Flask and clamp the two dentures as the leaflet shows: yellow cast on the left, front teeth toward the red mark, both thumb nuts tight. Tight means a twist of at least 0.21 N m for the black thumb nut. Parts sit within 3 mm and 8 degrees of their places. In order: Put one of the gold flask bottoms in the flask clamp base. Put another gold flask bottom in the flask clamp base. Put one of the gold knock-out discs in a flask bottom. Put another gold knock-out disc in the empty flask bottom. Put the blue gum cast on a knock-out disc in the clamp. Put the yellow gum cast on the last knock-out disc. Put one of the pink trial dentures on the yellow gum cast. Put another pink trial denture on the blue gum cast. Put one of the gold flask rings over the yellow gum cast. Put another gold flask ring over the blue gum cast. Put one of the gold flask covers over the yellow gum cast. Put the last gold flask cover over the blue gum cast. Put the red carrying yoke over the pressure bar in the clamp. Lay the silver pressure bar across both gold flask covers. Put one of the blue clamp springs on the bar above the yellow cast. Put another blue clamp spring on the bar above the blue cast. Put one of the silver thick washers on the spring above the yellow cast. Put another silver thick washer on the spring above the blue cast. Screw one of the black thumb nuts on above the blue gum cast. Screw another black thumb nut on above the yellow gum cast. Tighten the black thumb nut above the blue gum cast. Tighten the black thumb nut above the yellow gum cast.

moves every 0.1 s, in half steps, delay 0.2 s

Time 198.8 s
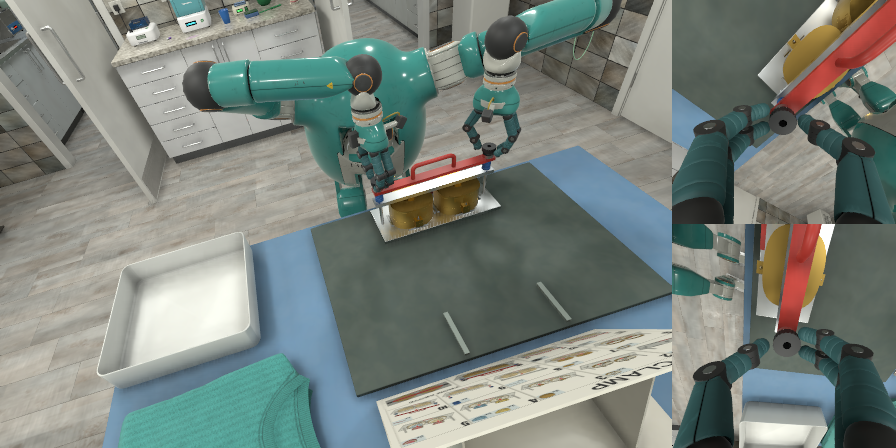C544 R499630414500600498553498415032t500475645i512524647m488524646e425566423 L566630430499600501411499546031t500524645i512476646m488477647e627581472

R500502498500394502500 L500502500502390500500
R500500496498394502500 L500500500502390500500
R500500496498392500500e496526488 L500498498502388498500
R500500498500392500500 L500500500502388498500
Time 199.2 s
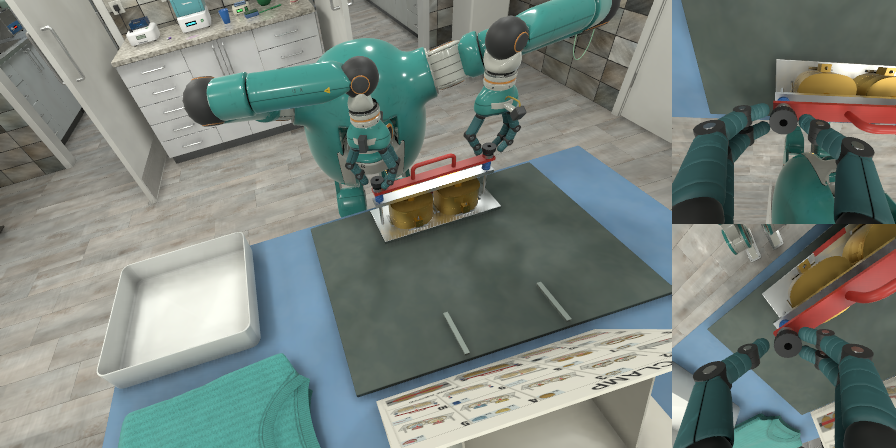C544 R499630413502600498599498487032t500475645i512524647m488524646e423574419 L566630430498600500410499457032t500525646i512476646m488477647e627580473

R500500498500392502500 L500500500500388500500e498494504
R502500498498394502500 L500500500500390500500
R504500498498394502500e508520490 L500500500502390500500
R504502498500394502500 L500502500502390500500
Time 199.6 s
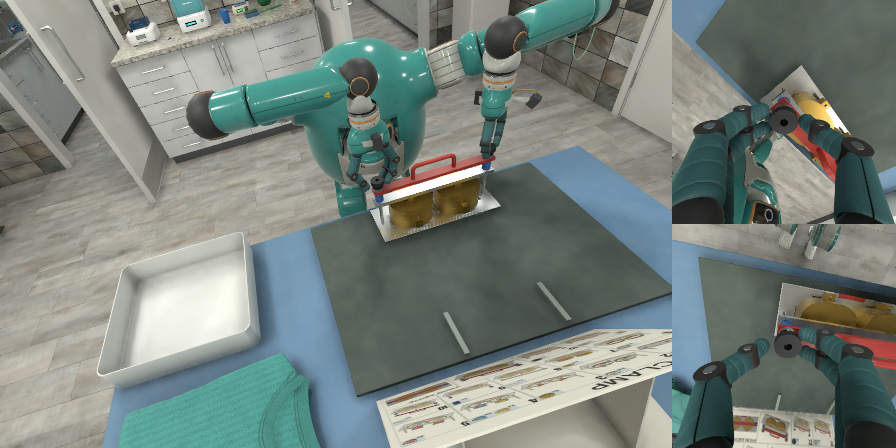C544 R499630413503600500584498553032t500475645i512524647m488524646e423578417 L566630430499600499461499408032t500525646i512476646m488477647e627580473

R502500498500392500500e508518492 L500500500502388500500
R502502498500394500500 L500500500502388500500
R502500500498394500500 L500500500502390500500e496492502
R504500502498394502500 L502500500502390500500
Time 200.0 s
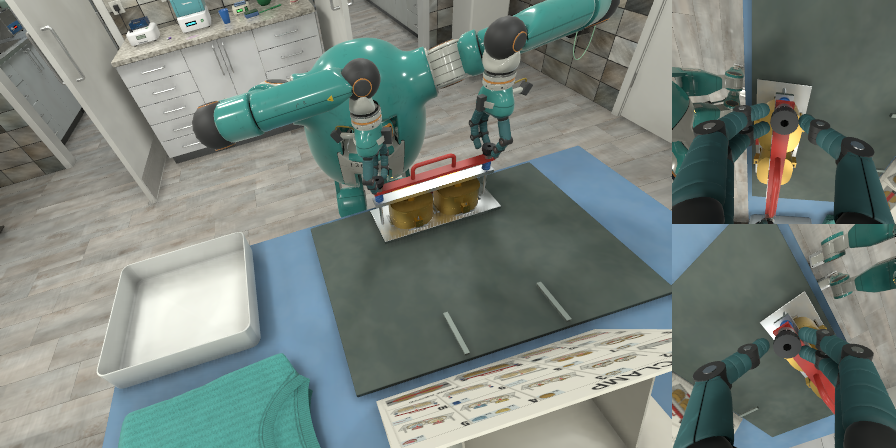C544 R499630412502600501522498598032t500475645i512524647m488524646e424583415 L566630430499600500540500408032t500525646i512476646m488477647e627579473

R504500502498394502500e512518492 L502498500500390498500
R504500500500394502500 L500500500502390498500
R502500502500392502500 L500502500502390500500
R502500502500400500500t500504500i500495500m500496500e508518494 L500500500500396500500t500495500i500504501m500505500
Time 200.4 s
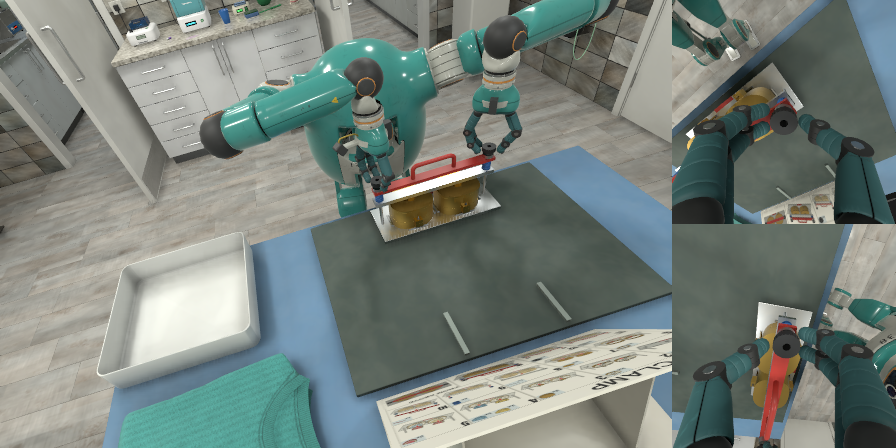C544 R500630413500600502439499579032t500475645i512524647m488524646e427589413 L566630430501600500597499476032t500525646i512476646m488477647e626578473

R500500502498438500500t500505500i500494500m500495500 L500500500500434500500t500494500m500506500
R500500502500476500500i500494500 Lt500494500i500505500m500506500
R500500500500496500500t500505500i500499499m500501500 L500500500t500500499i500506500m500506500
Rt500505498i500494498m500496499 Lt500500499i500506499m500501499
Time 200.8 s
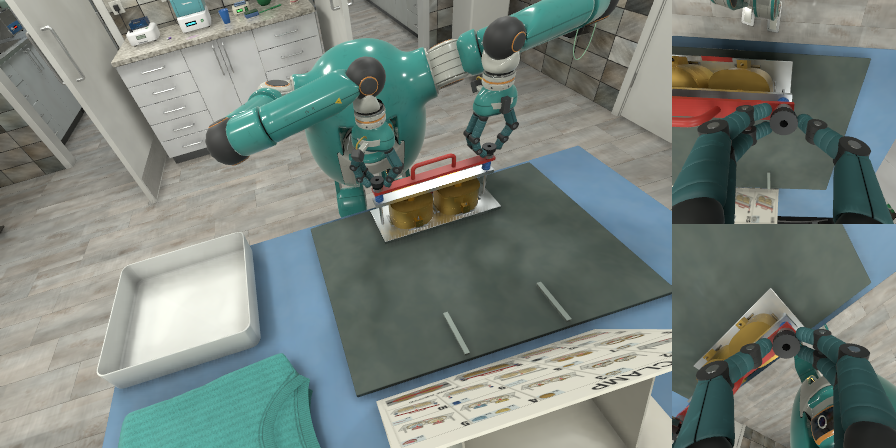C544 R500631413499600501409499542025t500479645i512520647m488521647e428591412 L566630430501600500597499525025t500522646i512479647m488480647e626578473

Rt500516493i500485494m500486495 Lt500497499i500501499m500502499
Rt500526487i500476491m500477491 Lt500485495i500508497m500510496
Rt500529485i500475489m500476490 Lt500476491i500515494m500518494
R500498500500508500500m500476490 L500500500500506500500t500475489i500517493m500519492
R500498500500546500500 L498500500500544500500m500518493
R500500498500586498500e490482506 L498498500498588500500t500477490e500498502
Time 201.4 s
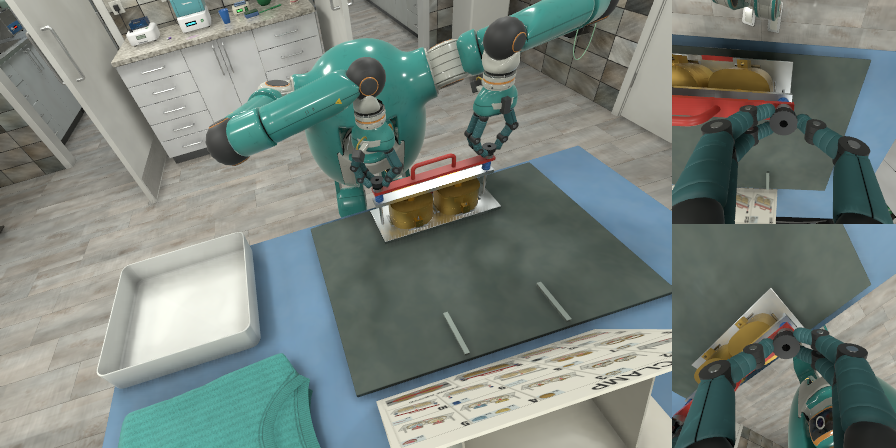C544 R500631413499600502409499541020t500482645i512518646m488519646e428591412 L566630430500600500597500525021t500520645i512483646m488482647e626578473

R498500498500606498500 L498498500498608500500t500475489i500517493m500519492
R498498498500612498500 L498500500498612500500t500473487i500520492m500521491
R498500498502612498500e490474510 L498500500500612500500t500470485i500522491m500524490
R498500498500612498500 L498498500500612500500t500469484i500523490m500524489
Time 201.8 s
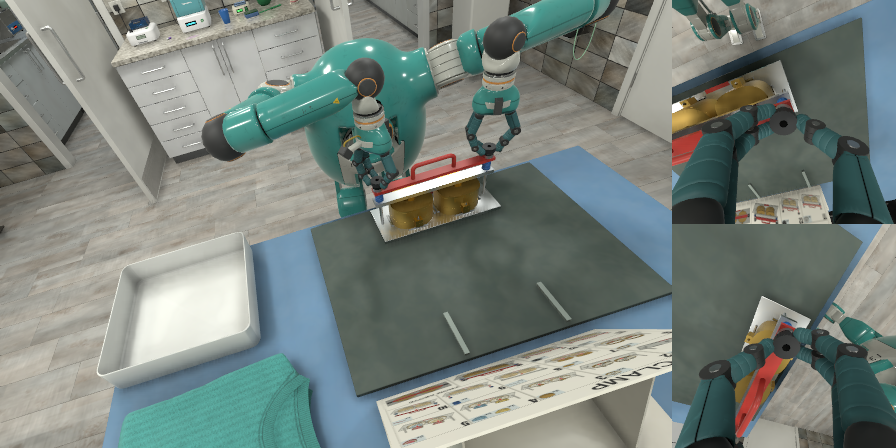C544 R500631413500600502442499581020t500482644i512518646m488519646e427588413 L566630430500600500596499474020t500520645i512483646m488483646e626578473

R496498498500612498500 L498498500500612500500
R496498498500612498500 L498498500498614502500e500500502
R496500500500612498500 L498498500498612502500
R496500500500612500500e496472512 L498498502498612500500
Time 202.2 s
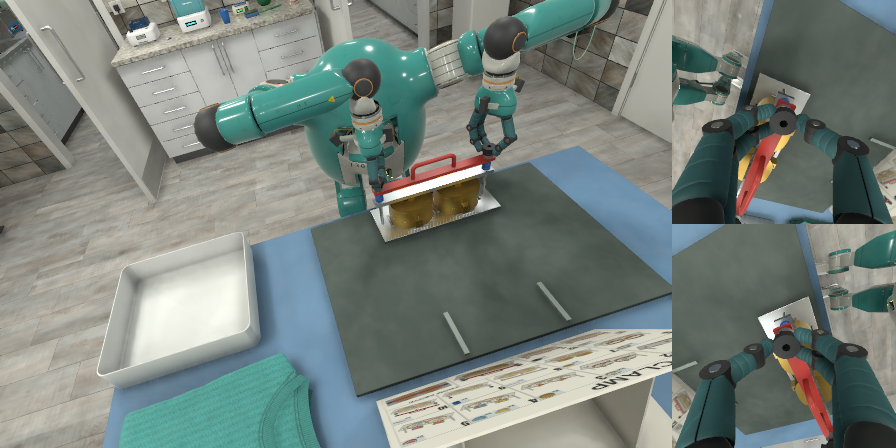C544 R499631413502600501521498598020t500482644i512518646m488519646e424584415 L566630430500600500546500411020t500520645i512483646m488483646e626579473

R498500500502612500500 L498498502500614500500
R496500500500610498500 L498498502500612500500
R496500500500612498500e496470514 L498498502498612500500e498498500
R498500500500614500500 L498500502498612500500
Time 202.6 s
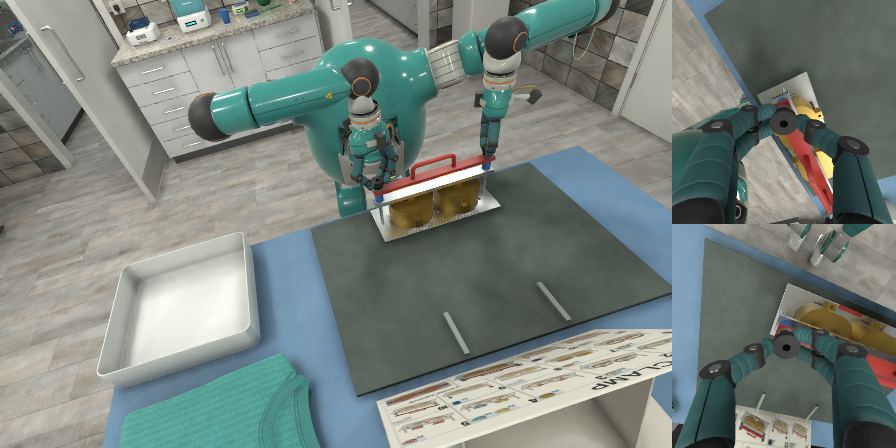C544 R499631413502600500585498552020t500482644i512518646m488519646e423579417 L566630430499600500466499406020t500520645i512483646m488483646e627580473

R498500500500614500500 L498498502498612500500
R498500502500612500500e502472514 L498498502500612500500
R498500502500612498500 L498498502500612502500
R498500502500612498500e506470516 L498498502498612502500e500500502
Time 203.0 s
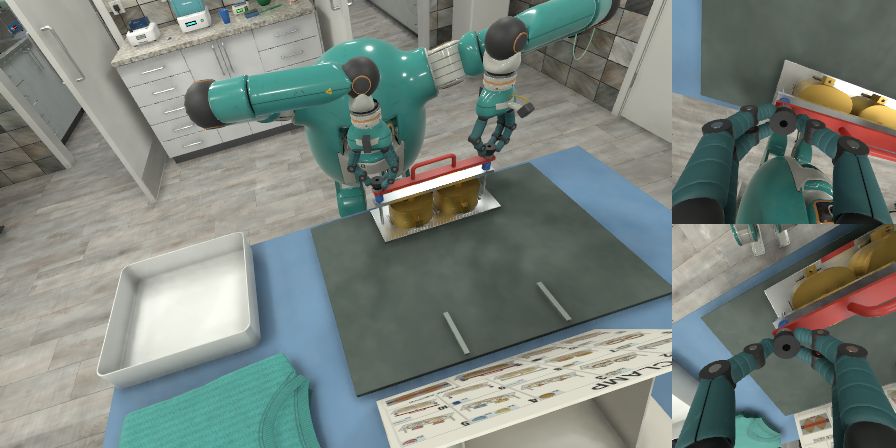C544 R499631413502600498596498473020t500482644i512518646m488519646e423573420 L566630430499600500408499461020t500520645i512483646m488483646e627580472

R498500500502612500500 L498498502498612502500
R498500500502612500500e510470516 L498498502498612500500
R500500500500614500500 L498500502500612500500
R500500500500612500500 L498500502500612500500
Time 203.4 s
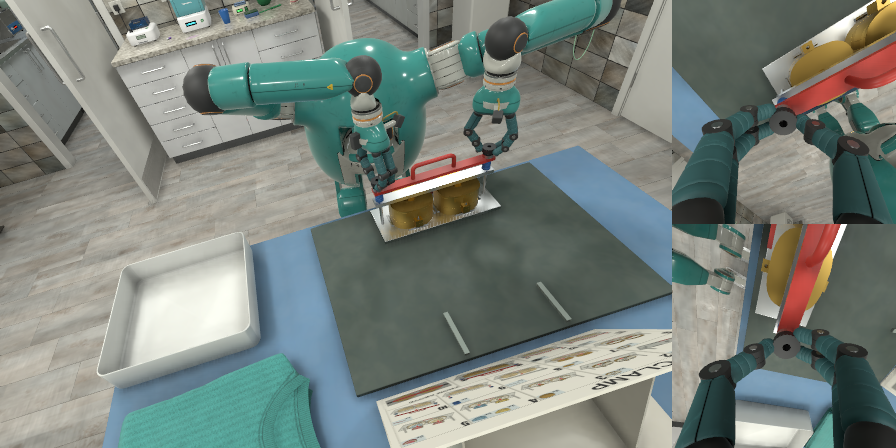C544 R499631414500600498546498411020t500482644i512518646m488519646e425567423 L566630430499600501409499541020t500520645i512483646m488483646e627580472

R500500500500612498500e510472520 L500498502500612502500
R498500500500610500500 L500498502498610502500e498500502
R500500500502610500500 L498498502498610500500
R500500498502612500500 L498500500498612500500
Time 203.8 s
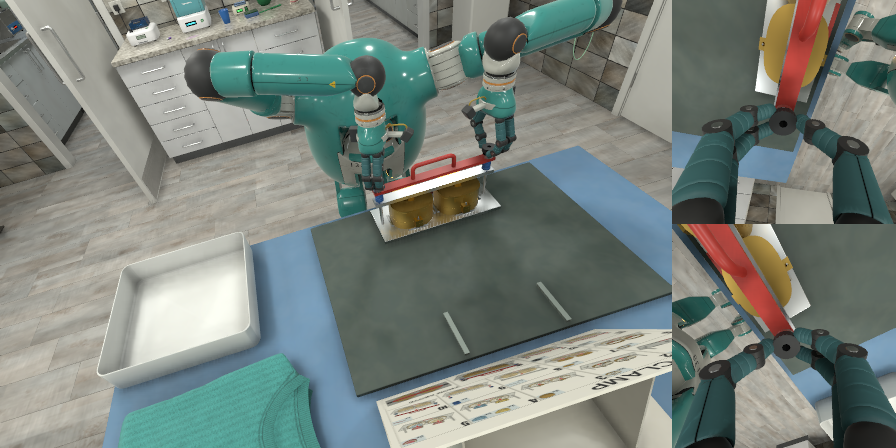C544 R500631414499600499465498406020t500482644i512518646m488519646e427561426 L566630430500600501468499595020t500520645i512483646m488483646e627582471

R498500498500612498500e512472522 L498500500500612500500
R498500500500604500500 L498498500500604500500
R498500500500566500500 L498498500500566500500
R498500500500524500500
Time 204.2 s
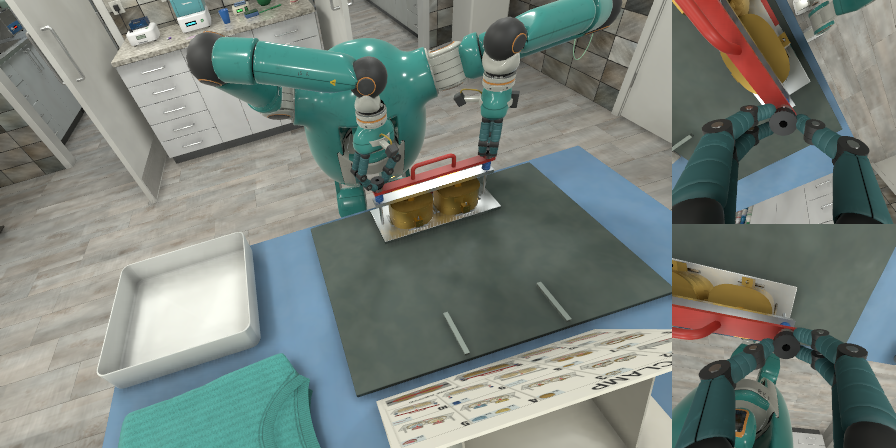C544 R500631413499600500404499471020t500482644i512518646m488519646e431554431 L566630430500600501556499583020t500520645i512483646m488483646e627582471

L498498500500504500500
R498500502500500500500
hold
Rt500522490i500482493m500482493 Lt500476489i500518493m500519493
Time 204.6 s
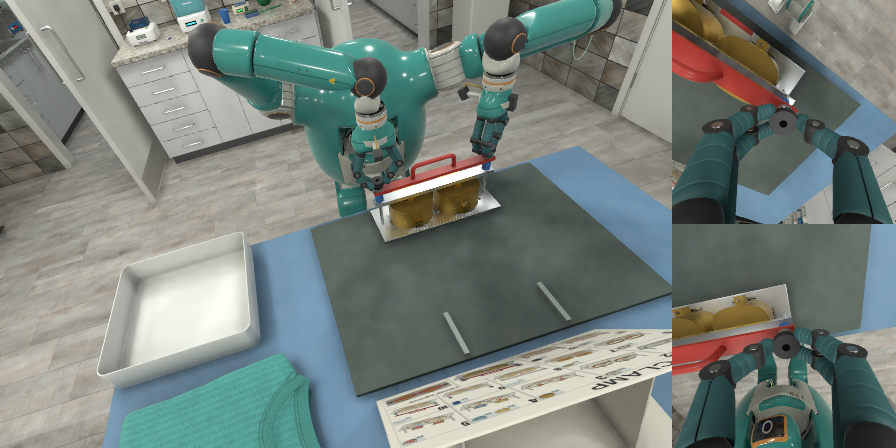C544 R500631413499600501400499490020t500482644i512518646m488519646e431553432 L566630430500600500571499570020t500520645i512483646m488483646e627582471

Rt500508497i500493498m500494498 Lt500491497i500506498m500507498
Rt500499500i500501500m500501500 Lt500501500i500499500m500499500
Rt500498500i500502500m500502500 Lt500502500i500498500m500498500
Rt500498500i500503500m500503500 Lt500502500i500497500m500497500
R500500500 Lt500503500i500496500m500496500
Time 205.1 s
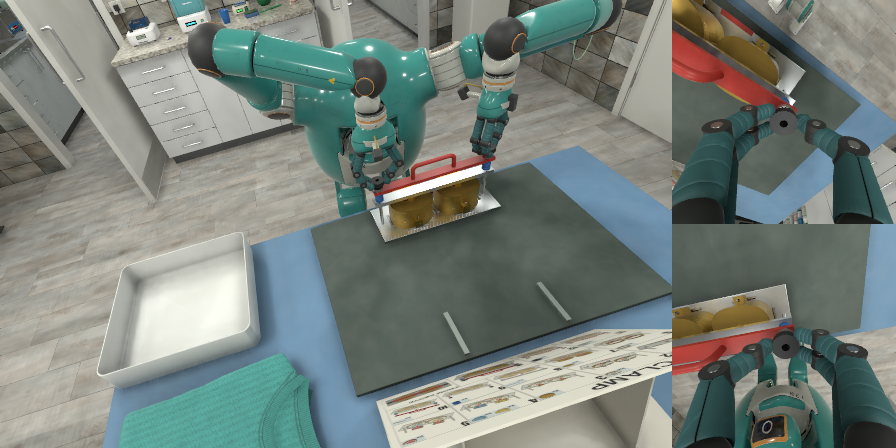C544 R500631413499600501400499490022t500480645i512519646m488520646e431553432 L566630430500600500571499570022t500521646i512482646m488482647e627582471

Rt500499500i500502500
hold
Lt500500499i500498500m500498500
Li500498500
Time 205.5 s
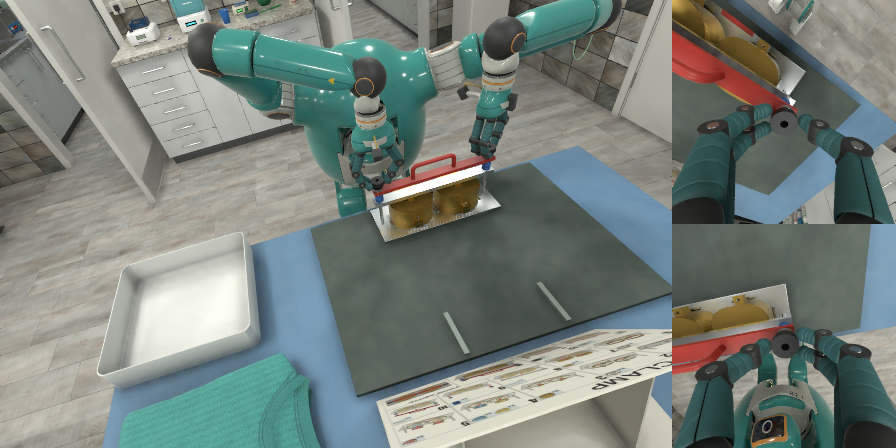C544 R500631413499600501400499490028t500478645i512522647m488523646e431553432 L566630430500600501571499570030t500525646i512478647m488478647e627582471

R500500500500492500500t500499500i500501500 L500500502500492500500
R500500502500454500500t500498500m500501500 L500500502500454500500
R498500502500414500500i500501500e490518486 L500500500502414500500t500500501e500494504
R498500502500394500500 L500500498502394500500
R498500502498390500500 L500500500500390500500
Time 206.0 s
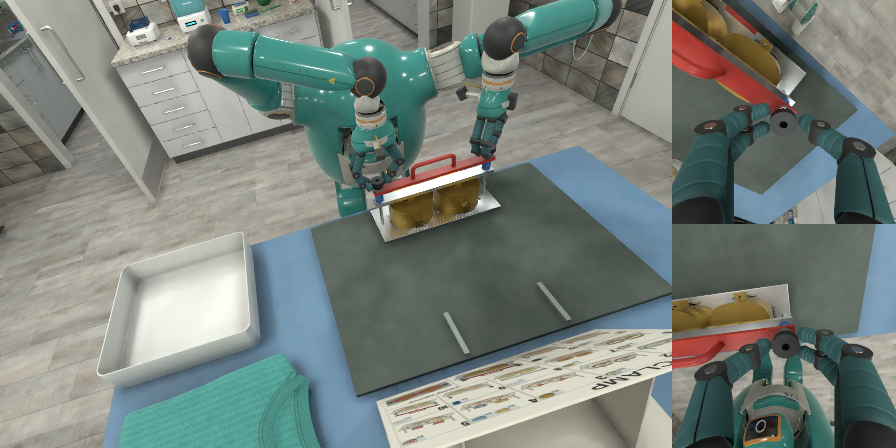C544 R500631413499600501403499476029t500477645i512523647m488523646e430555431 L566630430500600500561499579032t500525645i512476647m488476647e627582471

R498500502498390500500e488526482 L500500500500388500500
R498500502500390502500 L500500500502390500500
R498500502500388502500 L500500500502388500500e498492504
R496500500500388502500 L500500500502388500500
